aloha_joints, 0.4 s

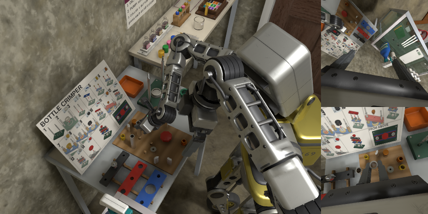R joints 80 43 -111 116 33 -86 -61, 463 -227 901, 55 -34 -76, -53 -85 0, 20. L joints -19 147 73 101 136 -97 64, 316 119 1349, 29 -1 -96, 0 100 -1, 110. Torso joints 464. Base. Camera 386 533 1953, -1 -63 -78, -100 3 0
[-0.328, 2.560, 1.281, 1.766, 2.378, -1.689, 1.124, 1.00, 1.397, 0.755, -1.939, 2.027, 0.568, -1.498, -1.073, 0.18, 0.464, 0.000, 0.000, 0.000]

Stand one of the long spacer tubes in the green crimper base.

[-0.328, 2.560, 1.281, 1.766, 2.378, -1.689, 1.124, 1.00, 1.574, 0.970, -1.834, 2.195, 0.757, -1.603, -1.193, 0.09, 0.464, 0.000, 0.000, 0.000]
